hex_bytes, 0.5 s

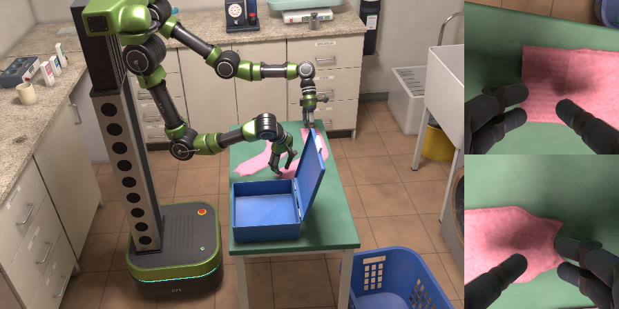R 107 1068 1375, 0 100 0, -81 0 -59, 24, tips 0 -21 145, 12 20 147, -12 20 147. L 252 1069 1677, 0 100 0, 8 0 -100, 23, tips 0 21 145, 12 -19 147, -12 -19 147. Camera 1928, -5 58 81, 100 8 0

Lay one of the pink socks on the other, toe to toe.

7FD7F088E7EF820801CFC80080080080080080080080080080480388A8077F3775CFD800800800800800800800800800
